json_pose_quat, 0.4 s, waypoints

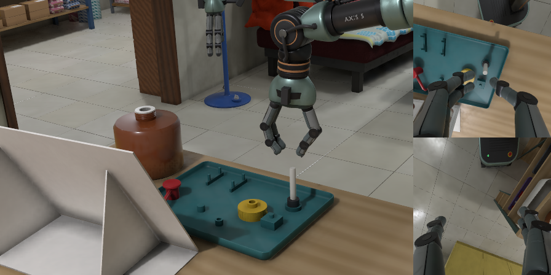R 487 -202 200, 0 0 -100, 0 100 0, 126, tips 0 -75 146, 12 74 147, -12 74 147. L 275 377 140, 6 -2 -100, -94 34 -6, 26, tips 0 22 146, 12 -21 147, -12 -21 147. Base. Camera 237 1530 645, 16 -91 -38, -99 -14 -7
{"right": {"position": [0.487, -0.202, 0.200], "rotation": [0.001, 0.000, -1.000, 0.001], "gripper": 0.126, "thumb": [0.000, -0.075, 0.146], "index": [0.012, 0.074, 0.147], "middle": [-0.012, 0.074, 0.147]}, "left": {"position": [0.275, 0.377, 0.140], "rotation": [0.020, -0.576, 0.817, -0.025], "gripper": 0.026, "thumb": [0.000, 0.022, 0.146], "index": [0.012, -0.021, 0.147], "middle": [-0.012, -0.021, 0.147]}, "base": [0.000, 0.000, 0.000]}

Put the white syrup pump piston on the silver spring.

{"right": {"rotation": [0.001, 0.000, -1.000, 0.000]}, "left": {"position": [0.267, 0.380, 0.130], "rotation": [0.016, -0.579, 0.815, -0.023]}}
